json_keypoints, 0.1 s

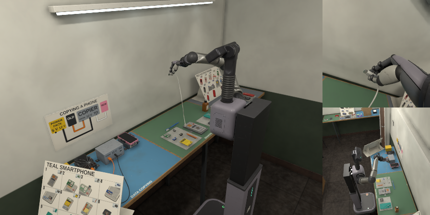R 477 -27 488, 41 18 -89, 88 -32 34, 3, tips 12 29 105, 20 44 106, 5 46 105, -8 36 47. Base. Camera -448 1026 917, 63 -64 -44, -73 -68 -5
{"arm": {"points": [427.4, -48.6, 595.2, 466.4, -23.0, 484.0, 487.0, -30.6, 492.0], "thumb": [12.4, 29.0, 104.8], "index": [19.8, 43.7, 106.0], "middle": [5.2, 46.3, 105.0], "ring": [-8.2, 35.9, 47.1]}, "base": [0.0, 0.0, 0.000]}

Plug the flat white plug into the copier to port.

{"arm": {"points": [428.1, -48.6, 595.0, 468.5, -23.7, 484.4, 486.2, -30.1, 491.2], "thumb": [16.1, 44.3, 99.8], "index": [17.1, 34.3, 102.0], "middle": [4.7, 41.4, 103.5], "ring": [-8.2, 35.5, 47.4]}, "base": [-0.9, 61.9, 0.000]}
